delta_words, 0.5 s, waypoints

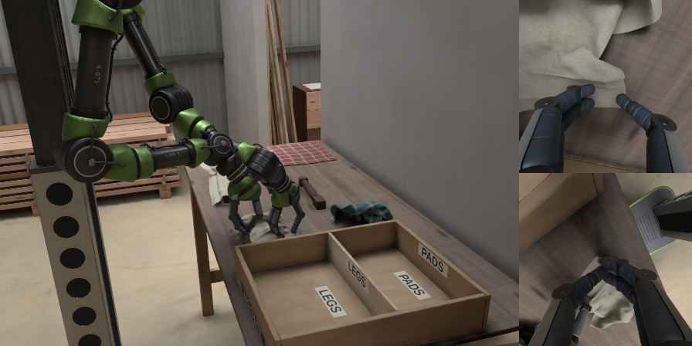R -62 600 1186, 0 100 0, -98 0 19, 0, tips 0 -5 146, 12 5 147, -12 3 146. L 53 666 1283, 0 100 0, 87 0 49, 30, tips 0 24 145, 12 -23 146, -12 -23 147. Base. Camera 685, -2 35 94, 100 4 0

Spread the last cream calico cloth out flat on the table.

R right 3 down 1 away 3 ccw 2 open 1t500507497i500494497m500497498 L right 0t500500500i500500500m500500499
